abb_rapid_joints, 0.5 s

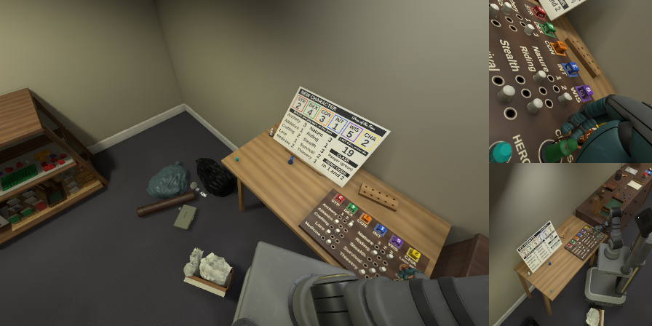R joints 67 26 -15 134 -98 -44 31, 207 -280 796, 2 -1 -100, 100 -9 2, 40, tips 13 13 105, 20 65 106, 6 66 106. Torso joints 518. Base. Camera 10 181 1482, 58 19 -79, 31 -95 0
MoveAbsJ [67.1,26.1,-15.4,134.2,-98.3,-43.7,31.4], vmax, fine, tool0;
g_MoveTo 39.7;
Set_thumb [12.8,13.3,104.8];
Set_index [20.3,65.4,105.6];
Set_middle [5.9,65.9,105.8];
Set_torso [518.0];
Set_base [0.0,0.0,0.0];

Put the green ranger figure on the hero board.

MoveAbsJ [63.8,10.1,-20.4,137.0,-115.2,-45.9,49.3], vmax, fine, tool0;
g_MoveTo 39.9;
Set_thumb [12.9,13.1,104.8];
Set_index [20.2,66.0,105.6];
Set_middle [5.8,66.0,105.7];
